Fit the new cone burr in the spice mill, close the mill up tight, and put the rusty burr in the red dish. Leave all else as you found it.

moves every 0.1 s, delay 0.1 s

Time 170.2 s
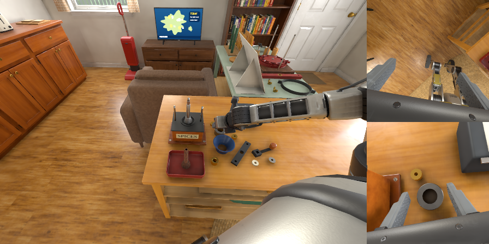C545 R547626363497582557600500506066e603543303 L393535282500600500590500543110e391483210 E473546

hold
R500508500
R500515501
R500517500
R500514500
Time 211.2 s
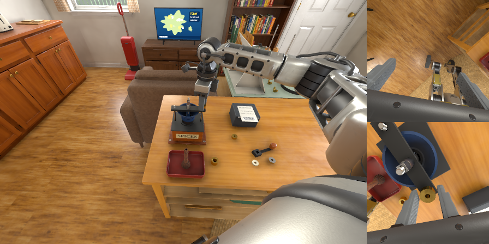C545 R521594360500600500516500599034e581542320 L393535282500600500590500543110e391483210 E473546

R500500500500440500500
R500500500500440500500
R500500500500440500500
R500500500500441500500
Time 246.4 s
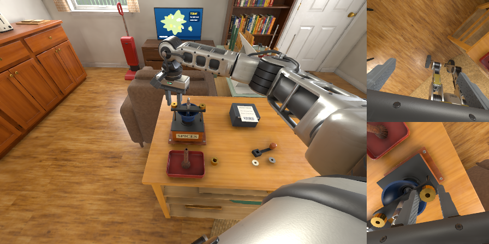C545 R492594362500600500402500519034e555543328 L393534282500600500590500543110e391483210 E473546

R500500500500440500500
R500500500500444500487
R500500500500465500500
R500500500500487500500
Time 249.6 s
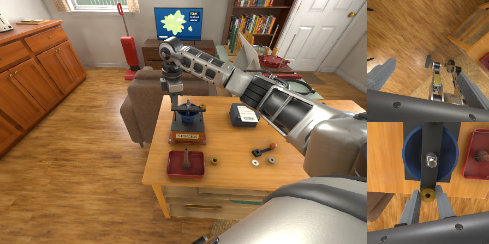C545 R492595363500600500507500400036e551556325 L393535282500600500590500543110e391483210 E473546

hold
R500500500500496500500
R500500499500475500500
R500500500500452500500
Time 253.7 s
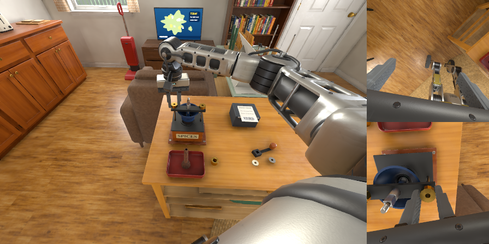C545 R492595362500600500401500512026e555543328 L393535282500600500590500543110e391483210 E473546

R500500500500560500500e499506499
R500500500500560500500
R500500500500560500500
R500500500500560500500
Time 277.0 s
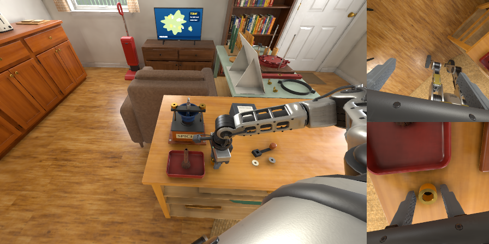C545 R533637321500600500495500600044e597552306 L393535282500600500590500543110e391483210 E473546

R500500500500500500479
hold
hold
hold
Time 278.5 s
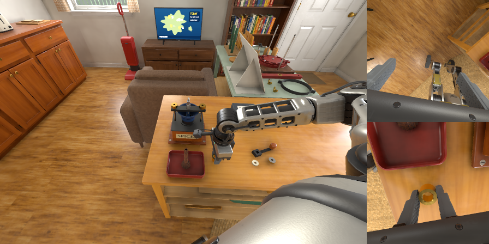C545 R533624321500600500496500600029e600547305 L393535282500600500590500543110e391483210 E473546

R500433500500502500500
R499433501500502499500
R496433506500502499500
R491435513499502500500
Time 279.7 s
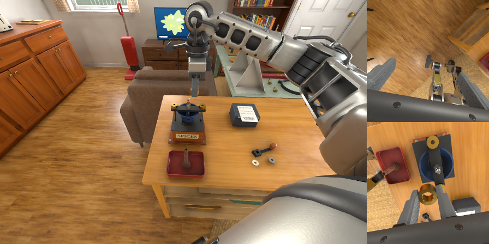C545 R508575358500600499506501600029e570537325 L393535282500600500590500543110e392483210 E473546

R493528513
R498522504
R500512500
R500504500500500500500
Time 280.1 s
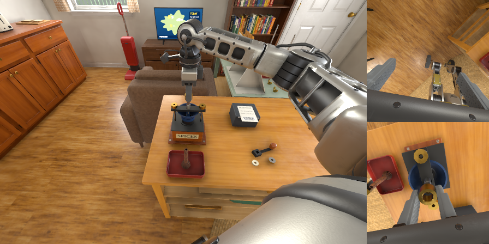C545 R506584361500600500507500600029e568540325 L393535282500600500590500543110e391483210 E473546

hold
hold
hold
R500502500
R500504500
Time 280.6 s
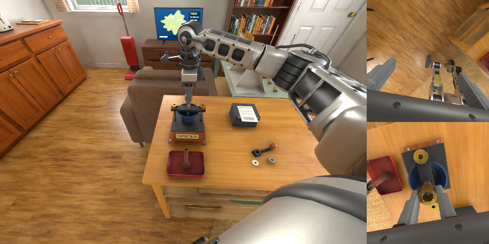C545 R506585361500600500507500600029e568540326 L393535282500600500590500543110e391483210 E473546

R500506500
R500506500
R501506500
R500505500
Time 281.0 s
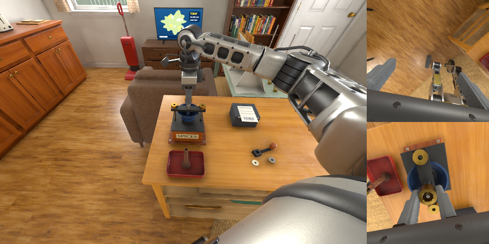C545 R506587361500600500507500600029e568541325 L393535282500600500590500543110e391483210 E473546

R500505500
R500505500
R500505500
R500506500
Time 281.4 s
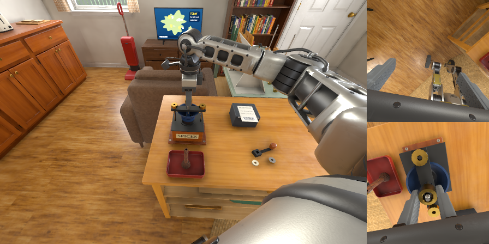C545 R506590361500600500507500600029e568542325 L393535282500600500590500543110e391483210 E473546

R500506500
R500506500
R500505500
R500505500
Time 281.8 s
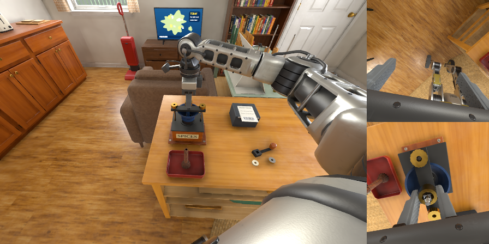C545 R506592361500600500507500600029e568543325 L393535282500600500590500543110e391483210 E473546

R500505500
R500506500
R500506500
R500505500
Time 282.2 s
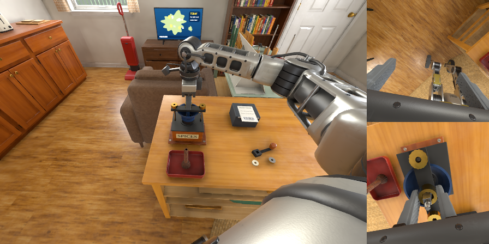C545 R506595362500600500507500600029e568544325 L393535282500600500590500543110e391483210 E473546

hold
R500501500
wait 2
R500501500500500500515
hold
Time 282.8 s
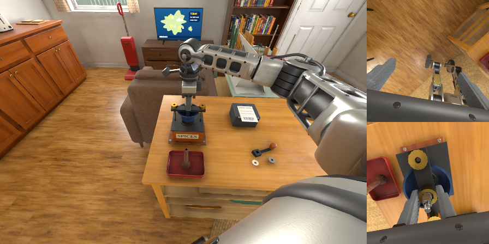C545 R506596362500600500507500600041e568545325 L393535282500600500590500543110e391483210 E473546

hold
hold
R500492500
R500479500
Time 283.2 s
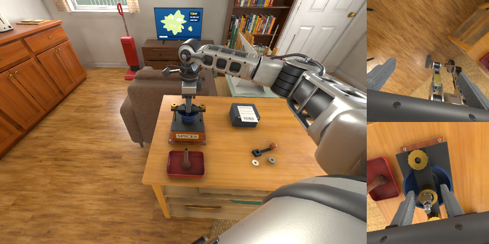C545 R506595361500600500507500600044e568544325 L393535282500600500590500543110e391483210 E473546

R500467500
R500459500
R510461496500498500497
R528470488500496500500
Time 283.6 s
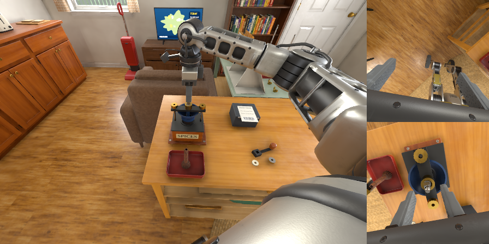C545 R508579361500600500506500600041e569538325 L393535282500600500590500543110e392483210 E473546

R545482482500495500500
R555492479500495500500
R560498476499495500500
R562500475499495500500
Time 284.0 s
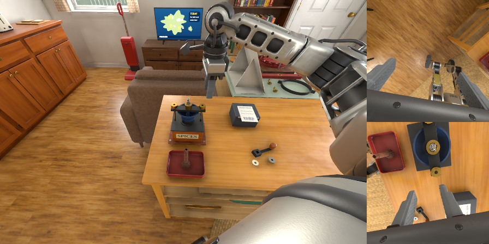C545 R530574352500600501498499600041e590536315 L393535282500600500590500543110e391483210 E473546

R562501475499495500500
R561502476499495499500
R560505476499494499500
R559511476500494500500
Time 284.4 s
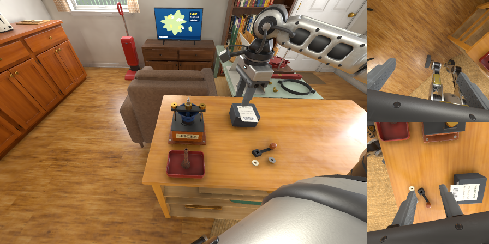C545 R556575341500600500490500600041e610532295 L393535282500600500590500543110e391483210 E473546

R556521478500494500500
R549534481499493500500e520489453
R538546485499493500500e511494467
R526556490500494500500
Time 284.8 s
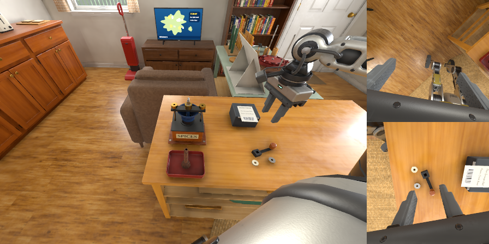C545 R577589332499600500480500598041e620527274 L393535282500600500590500543110e391483210 E473546

R516562494500494499500
R507563498500495499500
R501558500500495500500
R500550500501496500500
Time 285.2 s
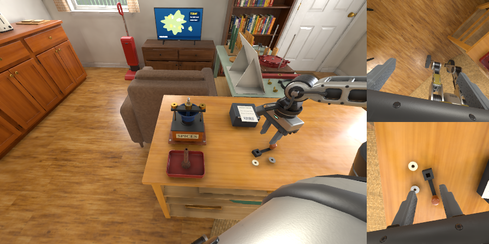C545 R581615330500600499472501596041e618527278 L393534282500600500590500543110e391483210 E473546

R500539500501497500500
R500526500
R500515500500499500500
hold
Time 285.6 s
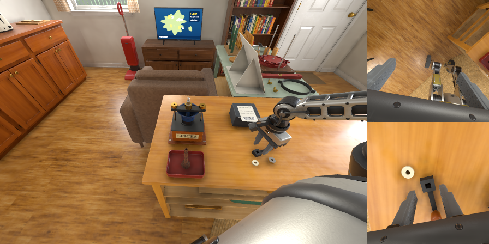C545 R581628330500600500469500595041e616530284 L393534282500600500590500543110e391483210 E473546

hold
hold
hold
R500508500500500502500
R499516500499500504500
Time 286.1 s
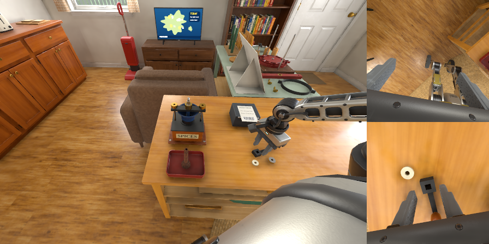C545 R581628330500600500469500595041e616531284 L393534282500600500590500543110e391483210 E473546

R500517500
R500514500
R500512500
R500510500
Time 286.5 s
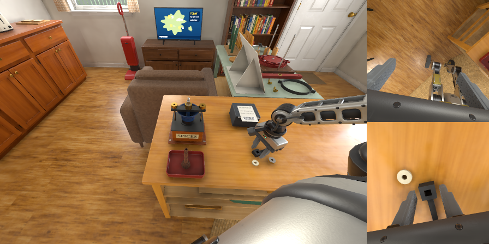C545 R581635330497600499469500595041e615533287 L393534282500600500590500543110e391483210 E473546

R500506500
hold
hold
R500499500500500500476
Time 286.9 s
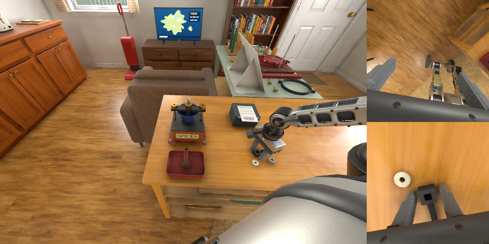C545 R581638330497600499469500595041e614534288 L393534282500600500590500543110e391483210 E473546

hold
hold
hold
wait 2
R500485500500498500500
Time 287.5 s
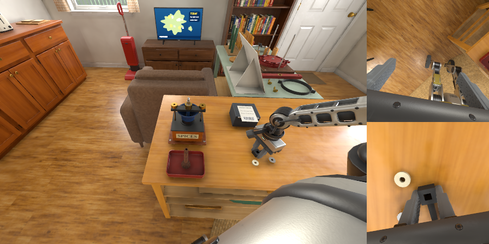C545 R581637330497600499469500595027e614534288 L393534282500600500590500543110e391483210 E473546

R500468500500495500500
R500451500500491500500
R500440500500488500500e511487473
R499435500500485499500
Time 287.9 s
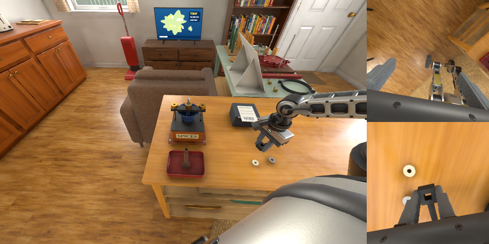C545 R581618330497600499458499591027e618528278 L393535282500600500590500543110e391483210 E473546

R496434501500484499500
R490435504499483499500
R481438507500482500500
R469445512500480500500
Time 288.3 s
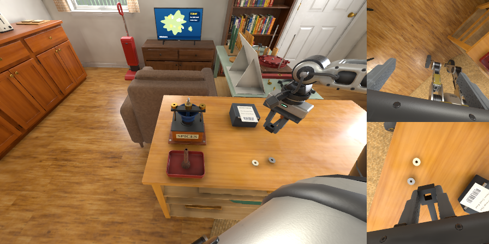C545 R577590332498600499436499577027e619526274 L393535282500600500590500543110e391483210 E473546

R458454517500479499500
R448467521500480499500
R442479523500482499500
R439489524501483500500
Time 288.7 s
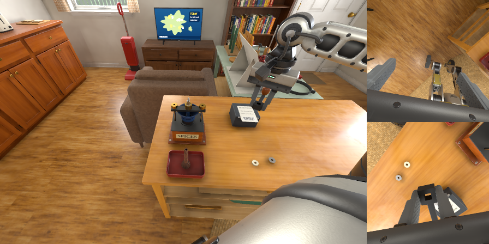C545 R556575341500600498416501555027e610532295 L393535282500600500590500543110e391483210 E473546

R438496525501484500500e455509552
R438499525501485500500e451505546
R438499525501486500500
R438500524501485500500
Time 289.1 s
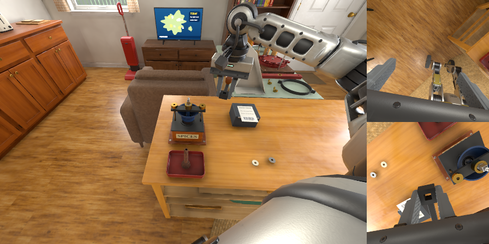C545 R529574352500600498406501534027e589536316 L393535282500600500590500543110e391483210 E473546

R440502523501485501500
R450508520502487501500
R463514515502489500500
R481517508501492500500
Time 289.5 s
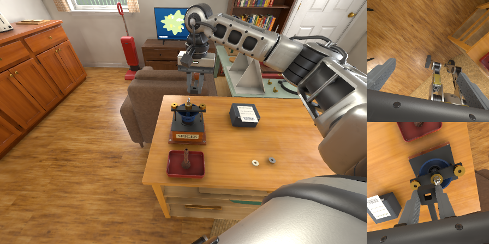C545 R508577361501600500401501515027e569537326 L393535282500600500590500543110e391483210 E473546

R494518503500495501500
R501512501
hold
R500500500501500500500
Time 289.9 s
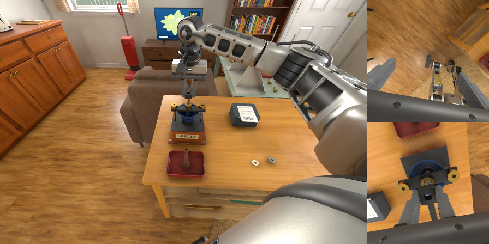C545 R506582361500600500401500510027e568539326 L393535282500600500590500543110e391483210 E473546

hold
hold
R501502499
R500504499
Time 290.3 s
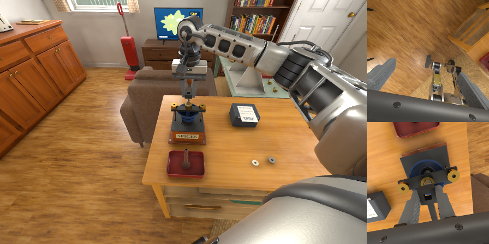C545 R506582361500600500401500510027e568539326 L393535282500600500590500543110e391483210 E473546

R500505500
R500505500
R500505500
R500505500
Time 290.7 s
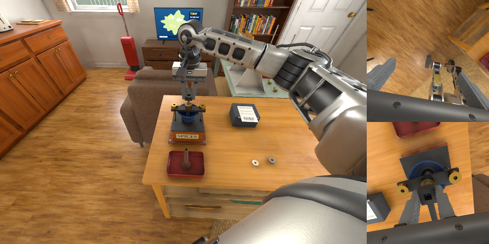C545 R506584361500600500401500510027e568540325 L393535282500600500590500543110e391483210 E473546

R500505500
R500505500
R500505500
R500505500
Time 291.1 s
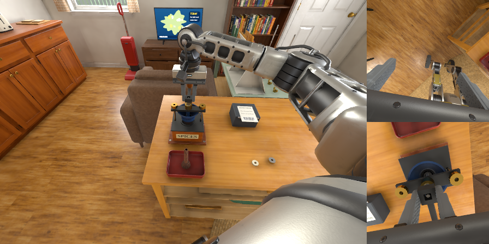C545 R506587361500600500401500510027e568541325 L393535282500600500590500543110e391483210 E473546

R500505500
R500505500
R500505500
R500505500
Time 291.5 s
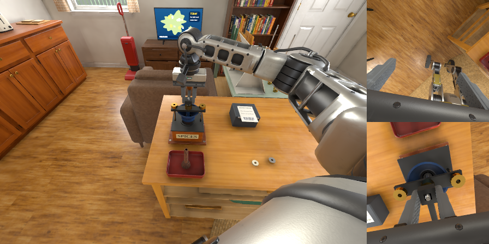C545 R506589361500600500401500510027e568542325 L393535282500600500590500543110e391483210 E473546

R500505500
R500504500
R500503500
hold
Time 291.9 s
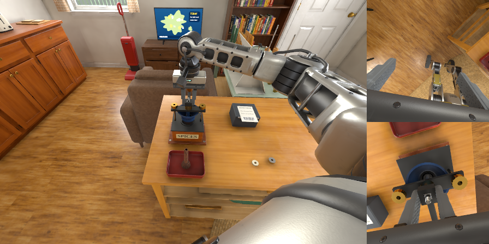C545 R506591361500600500401500510027e568543325 L393535282500600500590500543110e391483210 E473546

hold
R500501500500500500515
hold
hold
hold
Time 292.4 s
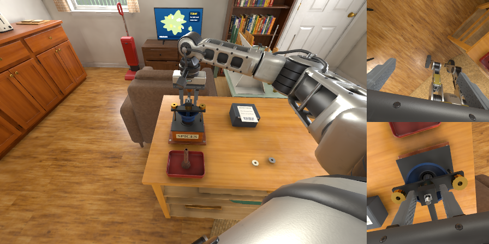C545 R506591361500600500401500510042e568543325 L393535282500600500590500543110e391483210 E473546

R500492500
R500480500
R502467499500501500497
R506459496500502500500
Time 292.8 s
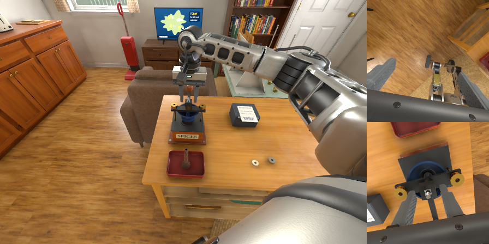C545 R507583361500600500401500511039e569540325 L393535282500600500590500543110e391483210 E473546

R520466489500503500500
R539483478500504500500
R552496470500505500500
R556500467499505500500
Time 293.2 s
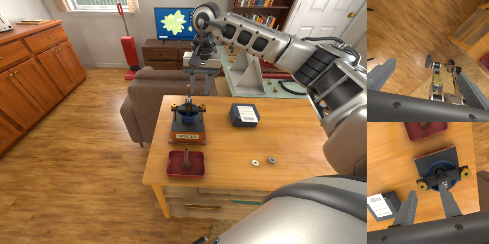C545 R521574352500600501401500516039e583536320 L393535282500600500590500543110e391483210 E473546

R555500468499505500500
R555501468499504499500
R555502468499504499500
R556504467499505500500
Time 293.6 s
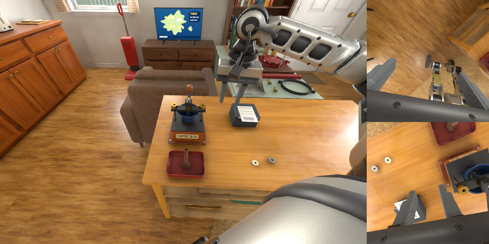C545 R545574338500600501403500523039e605534302 L393535282500600500590500543110e391483210 E473546

R554509468500506500500
R552517470500506500500e532485438
R546529473499506500500e523487442
R539541478499506500500e515488452
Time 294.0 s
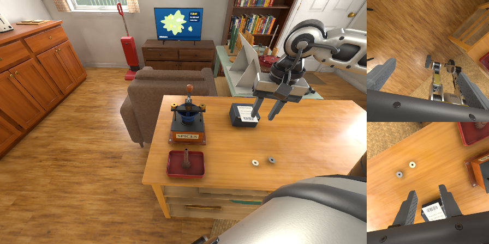C545 R567582325500600501405500532039e619527275 L393535282500600500590500543110e391483210 E473546

R529551484499506500500e507490471
R519558490500506500500e502494490
R510561495500505499500e499499508
R504561498500505499500e495506522
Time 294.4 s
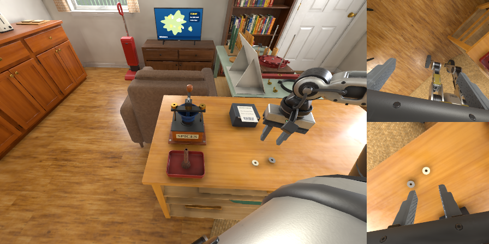C545 R576606320500600500408500540039e620525270 L393535282500600500590500543110e391483210 E473546

R501556499500504500500e494509525
R500548500501504500500e494511523
R500537500501503500500
R500525500
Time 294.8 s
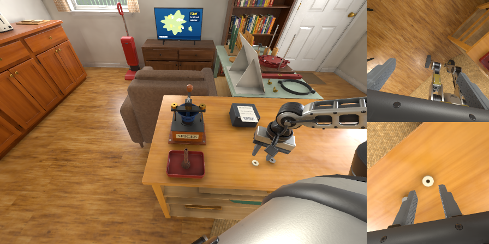C545 R576628319500600500411500545039e618529280 L393535282500600500590500543110e391483210 E473546

R500514500500501500500
hold
hold
hold
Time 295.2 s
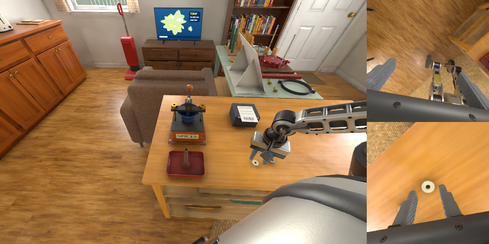C545 R576631319500600500411500546039e617530282 L393535282500600500590500543110e391483210 E473546

hold
R500508501
R500516501
R500517500
R500512500
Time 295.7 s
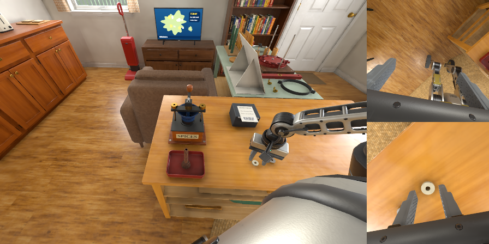C545 R576636319500600500411500546039e616532285 L393535282500600500590500543110e391483210 E473546

R500506500
R500502500
hold
hold
